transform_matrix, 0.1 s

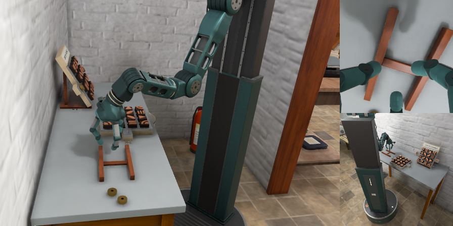R 534 -108 83, 0 0 -100, -65 76 0, 47, tips 0 -32 152, 27 16 153, -28 16 152. Base. Camera 1176 615 637, -73 -55 -41, -63 77 9
matrix: -0.761 -0.648 -0.001 0.534 -0.648 0.761 0.001 -0.108 0.000 0.001 -1.000 0.083; gripper: 0.047; thumb: 0.000 -0.032 0.152; index: 0.027 0.016 0.153; middle: -0.028 0.016 0.152
base: 0.000 0.000 0.000

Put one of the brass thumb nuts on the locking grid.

matrix: -0.761 -0.648 0.000 0.534 -0.648 0.761 0.001 -0.108 -0.001 0.001 -1.000 0.083; index: 0.028 0.016 0.152
base: 0.026 0.001 0.092
